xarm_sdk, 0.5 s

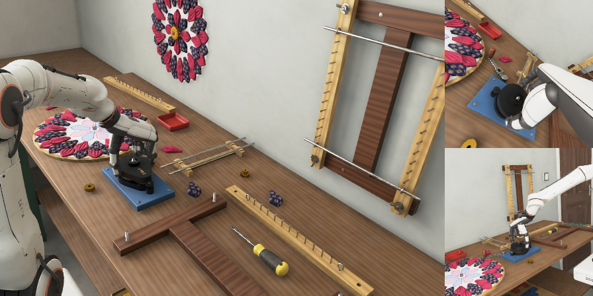R 466 313 870, -1 0 -100, 100 -2 -1, 63, tips 22 9 177, 22 121 178, 9 64 89, -14 60 80, -31 59 72. Base. Camera -7 -596 1524, 58 64 -50, 76 -64 5
arm.set_servo_cartesian([465.9, 313.1, 870.0, -179.4, -0.2, 88.9])
arm.set_gripper_position(390)
arm.move_thumb(21.6, 8.7, 177.0)
arm.move_index(21.5, 120.8, 178.2)
arm.move_middle(9.2, 64.2, 89.4)
arm.move_ring(-14.2, 60.2, 79.9)
arm.move_little(-31.1, 59.0, 72.4)
base.move(0.0, 0.0, 0.0)

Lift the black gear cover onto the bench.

arm.set_servo_cartesian([459.1, 311.0, 919.2, -179.4, -0.3, 86.9])
arm.set_gripper_position(296)
arm.move_thumb(23.5, 45.1, 173.1)
arm.move_index(24.6, 83.9, 173.2)
arm.move_middle(9.2, 64.3, 89.4)
arm.move_ring(-14.3, 60.5, 79.4)
arm.move_little(-30.2, 58.3, 72.4)
base.move(0.0, 0.2, 0.0)
